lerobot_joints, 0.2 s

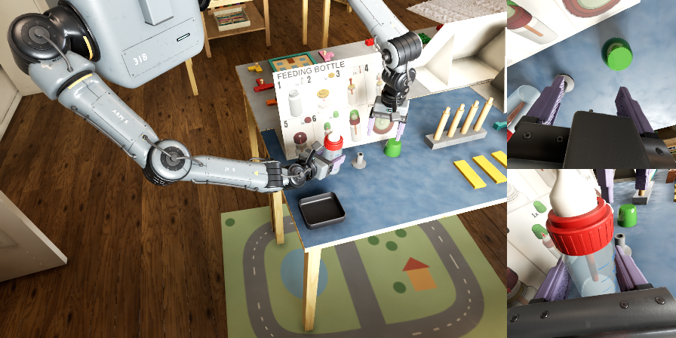R joints 43 -5 -93 48 -4 22 -138, 427 289 827, 8 96 -26, 100 -8 -1, 59. L joints 89 49 -123 73 -58 9 -134, 523 434 865, 0 -1 -100, 94 34 -1, 76. Torso joints 556. Base. Camera 815 -419 1592, -52 47 -72, 74 67 -9
{"right_j1.pos": 42.5, "right_j2.pos": -5.4, "right_j3.pos": -93.4, "right_j4.pos": 48.4, "right_j5.pos": -3.9, "right_j6.pos": 22.1, "right_j7.pos": -137.6, "right_grip.pos": 63, "left_j1.pos": 88.8, "left_j2.pos": 49.1, "left_j3.pos": -122.5, "left_j4.pos": 73.2, "left_j5.pos": -57.5, "left_j6.pos": 8.9, "left_j7.pos": -133.5, "left_grip.pos": 81, "t1.pos": 555.9, "forward.pos": 0.0, "left.pos": 0.0, "turn_left.pos": 0.0}

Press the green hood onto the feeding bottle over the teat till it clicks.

{"right_j1.pos": 42.5, "right_j2.pos": -5.4, "right_j3.pos": -93.4, "right_j4.pos": 48.4, "right_j5.pos": -3.8, "right_j6.pos": 22.2, "right_j7.pos": -137.6, "right_grip.pos": 53, "left_j1.pos": 84.7, "left_j2.pos": 46.1, "left_j3.pos": -121.7, "left_j4.pos": 62.7, "left_j5.pos": -56.1, "left_j6.pos": 12.5, "left_j7.pos": -130.4, "left_grip.pos": 81, "t1.pos": 555.9, "forward.pos": -0.1, "left.pos": 0.1, "turn_left.pos": 0.0}
